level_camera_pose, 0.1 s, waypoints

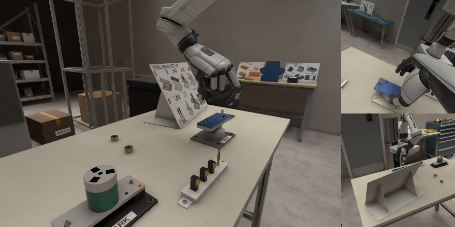R 165 136 633, 17 96 22, 78 0 -62, 80, tips 21 16 177, 34 117 178, 9 117 178, -14 57 94, -31 56 84. Base. Camera 296, 0 30 95, 100 0 0
R541534408517596522578500438080t500500500i500500500m500500500r500500500l500500500 B500500500

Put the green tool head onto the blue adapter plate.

R541534407516596522579501438080r500501500 B479577500
